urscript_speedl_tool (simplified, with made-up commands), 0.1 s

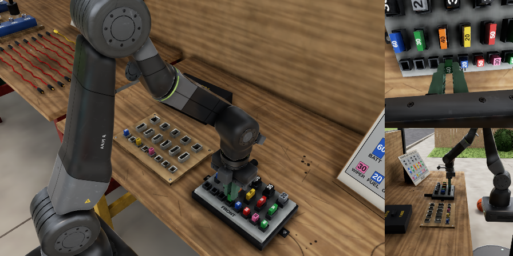R 99 713 583, 0 100 0, 71 0 -70, 11. Base. Camera 795, 0 64 77, 100 1 0

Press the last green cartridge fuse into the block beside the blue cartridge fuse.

speedl(in_tool([-0.006, -0.005, 0.042, 0.00, 0.00, 0.00]), a=5)
rq_move(255)
set_base([0.000, 0.000, 0.00])
